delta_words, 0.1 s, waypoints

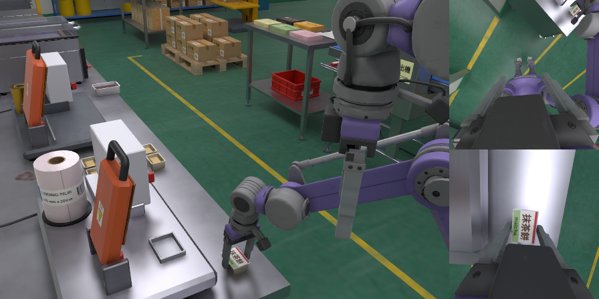R 34 774 841, -10 98 19, 88 0 48, 55. L 158 320 444, 0 100 0, 28 0 96, 80. Camera 1653, 0 47 88, 100 0 0

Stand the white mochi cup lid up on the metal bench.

R up 1 open 15
